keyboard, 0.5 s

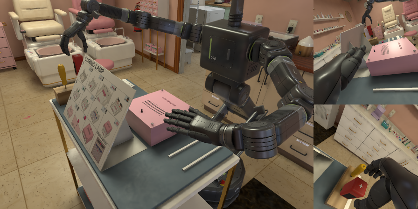R -386 320 996, 0 100 -2, -80 -1 -60, 69, tips 15 4 124, 21 86 126, 4 89 125, -12 89 121, -28 89 109. L 128 429 511, -19 85 49, 80 42 -43, 30, tips 55 -104 74, 27 -144 97, 4 -154 102, -18 -145 98, -40 -122 85. Base. Camera 577, 1 53 85, 100 -2 0

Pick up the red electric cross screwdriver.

R> d2 f30 s4 x10 thumb 0 8 0 index 0 -3 0 middle 0 -4 0 ring 0 -4 0 little 0 -3 0
